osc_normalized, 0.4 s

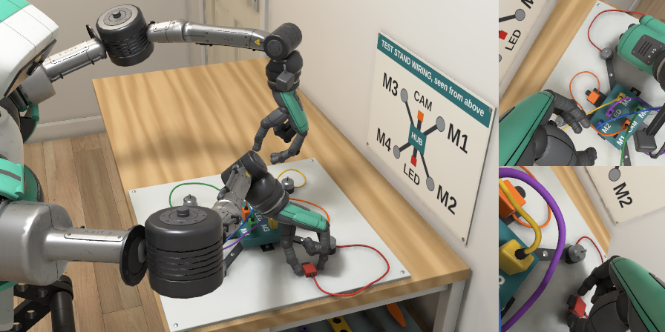R 591 -147 15, 0 -36 -93, 100 -2 1, 16, tips 14 25 124, 15 69 125, 7 43 74, -10 40 66, -21 39 60. L 574 39 158, -54 19 -82, -78 25 57, 26, tips 15 -26 124, 23 -67 125, 6 -68 125, -10 -41 66, -22 -40 59. Base. Camera 211 -981 779, 26 82 -52, 95 -31 0

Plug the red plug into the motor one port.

[0.001, 0.002, 0.009, 0.001, -0.002, -0.006, 0.81, -0.004, 0.030, -0.001, -0.003, -0.035, 0.000, 0.000, 0.000, 0.000, 0.000, 0.000, 0.000, 0.000, 0.000, 0.000, 0.000, 0.000, 0.000, 0.000, 0.000, 0.000, 0.37, 0.000, 0.011, 0.002, 0.000, -0.019, 0.000, 0.001, -0.011, -0.002, 0.000, 0.000, 0.000, 0.000, 0.000, 0.000, 0.000, 0.000, 0.000]
